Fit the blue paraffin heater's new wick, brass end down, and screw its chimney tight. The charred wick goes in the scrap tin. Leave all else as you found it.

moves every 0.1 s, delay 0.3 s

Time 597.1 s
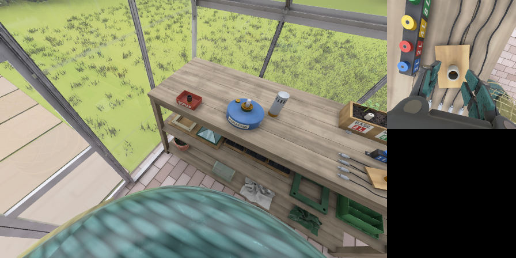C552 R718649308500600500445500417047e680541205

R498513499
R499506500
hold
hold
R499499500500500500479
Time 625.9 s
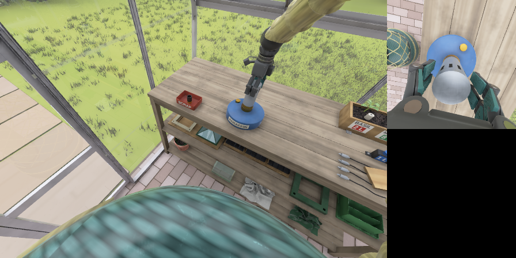C552 R580616408500600500563500577083e572488310

R499453500500500500514
R499452500e501482483
R500458500500500500507e502486485
R501470500
R500483500
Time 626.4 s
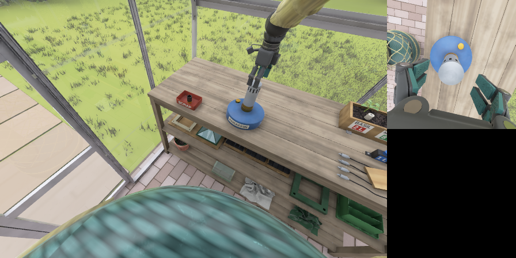C552 R580598408501600501565499576108e569479303

R499492500
hold
hold
hold
hold
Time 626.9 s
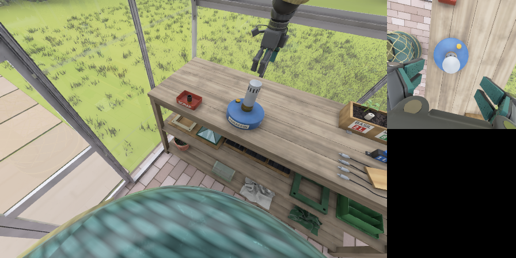C552 R580586408501600501565499576112e569476299

hold
R500500500
hold
hold
hold
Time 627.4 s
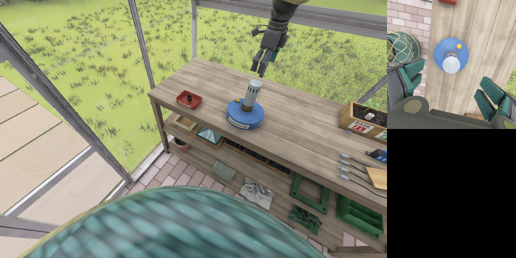C552 R580586408501600501565499576112e569476300

hold
hold
hold
hold
hold
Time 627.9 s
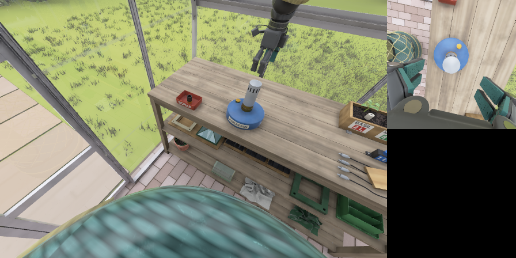C552 R580586408501600501565499576112e569476300

done
